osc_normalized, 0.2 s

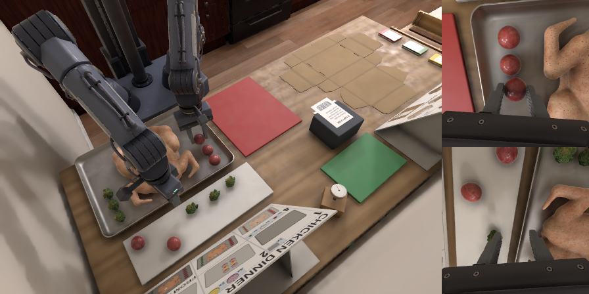R 547 -157 80, 0 0 -100, -97 -25 0, 47. L 395 26 44, 12 -3 -99, -18 -98 1, 37. Base. Camera 904 -173 742, -50 28 -82, 56 82 -7

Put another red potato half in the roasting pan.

[0.152, 0.140, -0.041, 0.001, 0.004, -0.231, 0.15, -0.020, 0.021, -0.097, -0.001, 0.001, 0.013, 0.37, 0.000, 0.000, 0.000]
